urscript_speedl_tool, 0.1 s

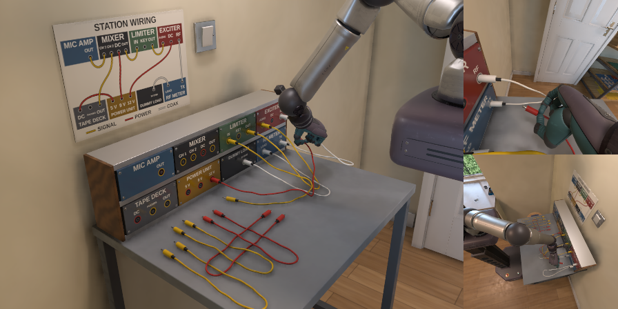R 213 517 1218, -17 92 35, 90 0 44, 0, tips 18 38 107, 19 53 108, 6 46 62, -10 43 55, -22 42 50. Base. Camera 594, -1 41 91, 100 3 0

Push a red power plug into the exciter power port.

speedl(in_tool([0.066, -0.009, -0.121, 0.28, -0.23, -0.59]), a=5)
rq_move(254)
set_thumb([0.000, 0.000, 0.000])
set_index([0.000, 0.000, 0.000])
set_middle([0.000, 0.000, 0.000])
set_ring([0.000, 0.000, 0.000])
set_little([0.000, 0.000, 0.000])
set_base([0.000, 0.000, 0.00])
